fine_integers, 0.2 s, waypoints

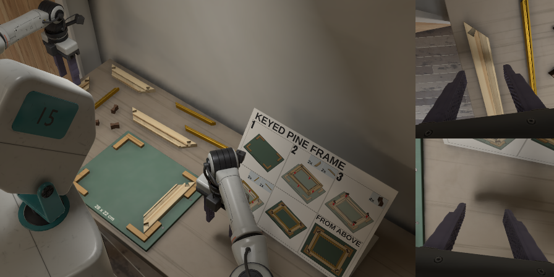R 451 -80 939, 0 0 -100, 32 -95 0, 64. L 336 680 938, 0 -1 -100, 29 -96 1, 64. Base. Camera 57 -652 2071, 35 56 -75, 84 -54 -1
45057,-7951,93886,-31006,-5044,15,6444,33560,67965,93801,31005,4548,-51,6363,0,0,0

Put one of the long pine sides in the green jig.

45043,-7964,93887,-31003,-5043,32,6444,34157,68829,92679,30905,5536,51,6363,-4,0,4
